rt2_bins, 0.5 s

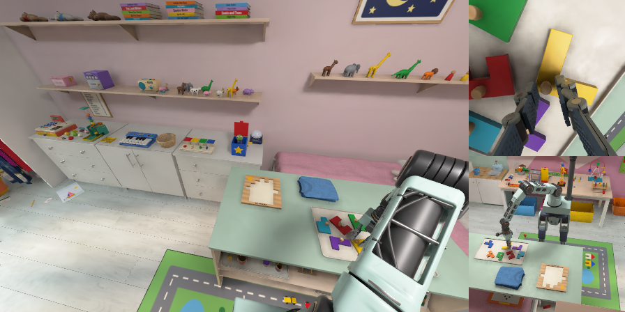R 446 -371 45, 0 0 -100, -72 -70 0, 26. Base. Camera 5 150 812, 78 14 -61, 17 -98 0

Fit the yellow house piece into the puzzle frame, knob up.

0 128 128 125 128 128 128 233 128 128 128
